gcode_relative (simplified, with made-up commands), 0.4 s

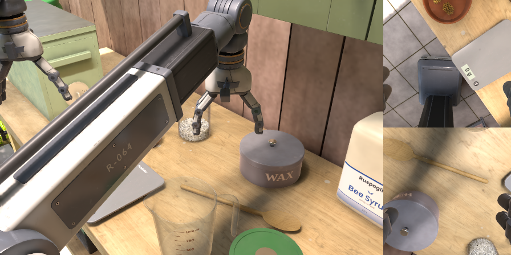R 458 -480 203, 3 -2 -100, 15 99 -2, 116, tips 0 -67 147, 12 66 147, -12 66 147. L 525 -51 263, 0 0 -100, 0 -100 0, 126, tips 0 75 145, 12 -74 147, -12 -74 147. Camera -200 -389 619, 85 -2 -53, -3 -100 -3

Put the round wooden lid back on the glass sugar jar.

T1 G91 G1 X64.1 Y60.2 Z-23.5 A-1.3 B-2.9 C-10.4 S116.3
T1 M100 (thumb) 0.0 -9.0 -3.4
T1 M100 (index) 0.0 7.1 -2.0
T1 M100 (middle) 0.0 7.1 -2.0
T2 G91 G1 X-0.3 Y31.4 Z-0.9
